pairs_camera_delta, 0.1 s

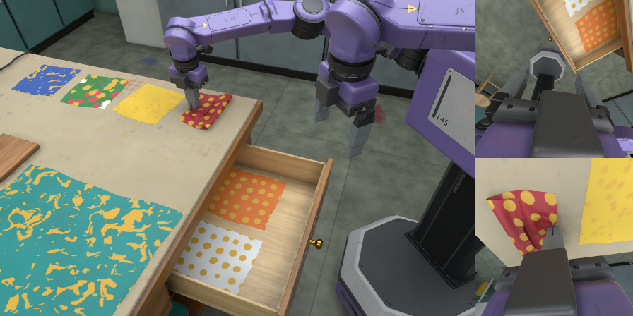R -126 -160 1066, 7 71 70, -90 -25 35, 2. L 178 -48 655, 4 71 71, -39 -64 66, 94. Camera 1510, -4 -71 -71

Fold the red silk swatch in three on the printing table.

R: position x=+3 y=+0 z=-1 rotation rx=+4.5 ry=-6.6 rz=+6.3 grip=+2 | L: position x=-1 y=+0 z=+0
